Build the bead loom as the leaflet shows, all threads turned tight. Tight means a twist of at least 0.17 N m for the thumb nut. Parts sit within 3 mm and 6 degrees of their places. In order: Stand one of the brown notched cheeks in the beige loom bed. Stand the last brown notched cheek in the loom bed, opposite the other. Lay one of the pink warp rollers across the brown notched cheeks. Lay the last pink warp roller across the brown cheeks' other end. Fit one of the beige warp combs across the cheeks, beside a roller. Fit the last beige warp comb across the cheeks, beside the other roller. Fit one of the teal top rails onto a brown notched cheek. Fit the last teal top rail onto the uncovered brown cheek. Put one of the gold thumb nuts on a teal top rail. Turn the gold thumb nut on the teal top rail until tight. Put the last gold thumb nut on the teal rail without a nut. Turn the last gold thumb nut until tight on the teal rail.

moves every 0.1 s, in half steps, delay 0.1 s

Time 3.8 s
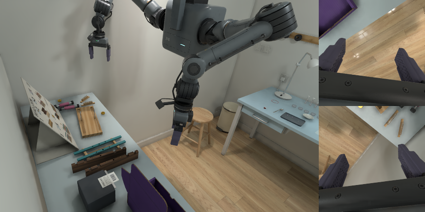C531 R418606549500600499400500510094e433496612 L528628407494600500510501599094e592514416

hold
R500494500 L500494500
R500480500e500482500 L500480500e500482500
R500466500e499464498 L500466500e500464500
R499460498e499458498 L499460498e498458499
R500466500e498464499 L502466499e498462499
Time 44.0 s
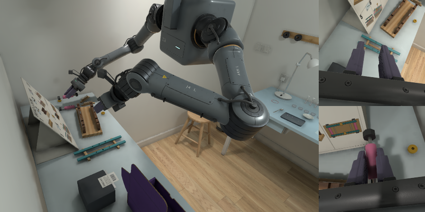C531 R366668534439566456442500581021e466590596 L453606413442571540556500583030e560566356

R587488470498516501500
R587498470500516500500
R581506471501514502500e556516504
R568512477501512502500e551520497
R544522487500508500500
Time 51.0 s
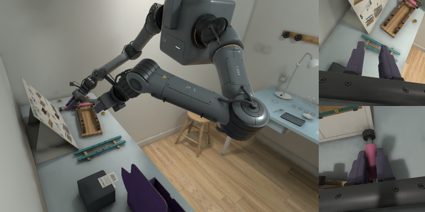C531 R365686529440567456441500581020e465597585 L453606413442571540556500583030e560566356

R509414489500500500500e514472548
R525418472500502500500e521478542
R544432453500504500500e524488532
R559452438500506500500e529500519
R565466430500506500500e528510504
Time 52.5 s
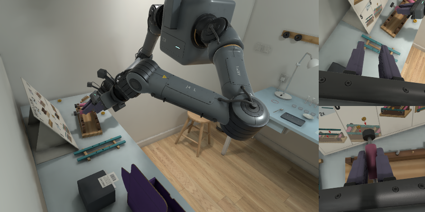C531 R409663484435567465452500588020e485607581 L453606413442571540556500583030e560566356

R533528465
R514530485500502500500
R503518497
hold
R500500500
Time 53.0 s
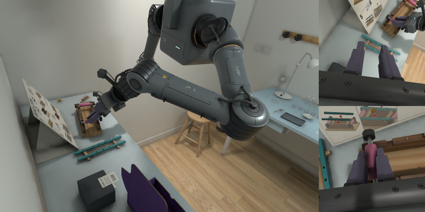C531 R418670475433567467455500589020e488612572 L452606413442571540556500583030e560566356

hold
R500502500
R499508498500502500500
R498514499500504500500
R498518499
R500518500
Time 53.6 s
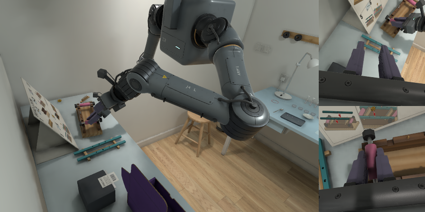C531 R417672475433567468457500590020e489612571 L453606413442571540556500583030e560566356

R500516500
R500514500
hold
hold
hold
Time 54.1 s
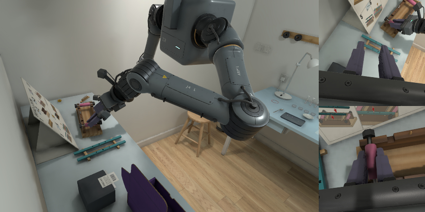C531 R417676475433567468457500590020e489613569 L452606413442571540556500583030e560566356

R501502502502500499518
hold
hold
hold
hold
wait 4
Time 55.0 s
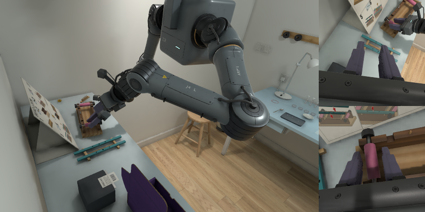C531 R417676475433567469457499590038e489613569 L452606413442571540556500583030e560566356

R507480502
R512460507500500500503
R513444521500498500500
R506438540500496500500
R490456564501492498500e498466576
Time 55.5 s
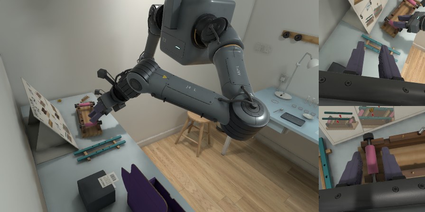C531 R420666479433567468456500590039e489611574 L453606413442571540556500583030e560566356

R474480581503490497500
R466490590503488497500
R463492591503486495500
R465494590503488495500
R465496590501488498500
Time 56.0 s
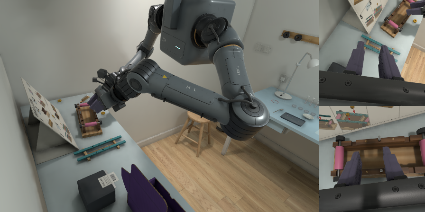C531 R412661502439570463447499585041e484597597 L452606413442571540556500583030e560566356

R466500588501486496500
R465504590503488495500
R465508590503488497500e480436537
R466510588503488497500e482442530
R466514588503488495500e480448523
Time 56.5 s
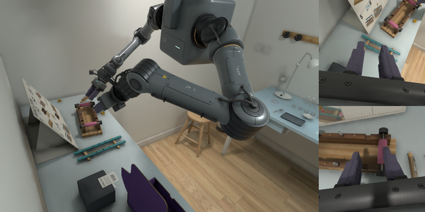C531 R402662527447573458437499577041e477577612 L453606413442571540556500583030e560565356

R464518588503486495500e480458517
R466524588503488497500
R466526588503488497500
R468528587503488497500
R467528585503488497500
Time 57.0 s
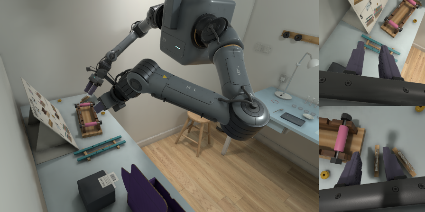C531 R392668551455576454428500569041e472567617 L453606413442571540556500583030e560566356

R470528580503488497500
R472524573503490497500
R479518554501494498500
R486512536501496498500
R495508518
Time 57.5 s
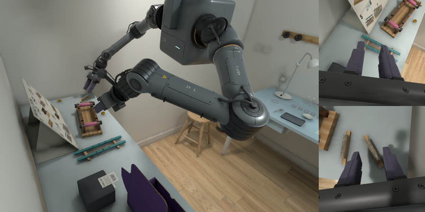C531 R385674570461578451422500562041e468568614 L452606413442571540556500583030e560566356

R497502505
hold
hold
hold
hold
R499502496504494499485
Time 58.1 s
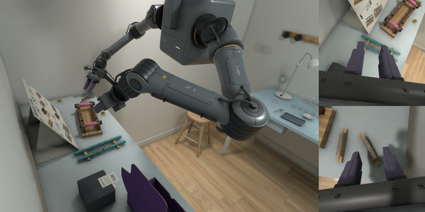C531 R384675572462579451422500562041e467569613 L452606413442571540556500583030e560566356

R498504492509490495500
R495504489513484494500
R494506487516480491500
R493506485519478488500
R501500502500500500500
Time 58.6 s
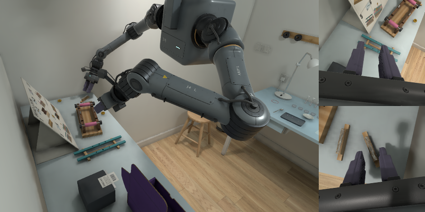C531 R384676569470584455416499554026e463570610 L453606413442571540556500583030e560566356

hold
hold
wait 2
R503500503496506501519
R507500504493514504500
R511500501490520507500
